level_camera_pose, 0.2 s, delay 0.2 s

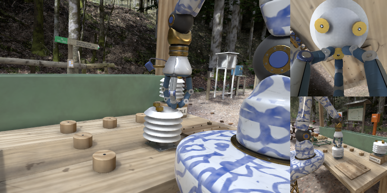R 101 124 658, 0 100 1, 35 -1 94, 18, tips 0 -17 146, 15 7 146, -14 9 146. Camera 266, 1 16 99, 100 -4 0
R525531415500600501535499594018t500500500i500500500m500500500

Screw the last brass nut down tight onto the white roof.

R525531414500600501594500535002t500511495i490494495m510488493
